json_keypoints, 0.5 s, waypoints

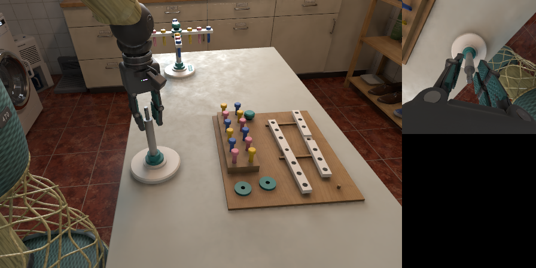R 538 -2 169, 0 0 -100, -93 -35 0, 34. Base. Camera 624 -602 573, 6 78 -62, 99 -10 -2
{"arm": {"points": [538.3, -1.8, 289.2, 563.5, 7.7, 169.2, 513.3, -11.4, 169.2]}, "base": [0.0, 0.0, 0.000]}

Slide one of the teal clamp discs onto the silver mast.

{"arm": {"points": [544.6, -5.0, 368.9, 579.2, 8.2, 248.9, 510.3, -17.9, 248.8]}}
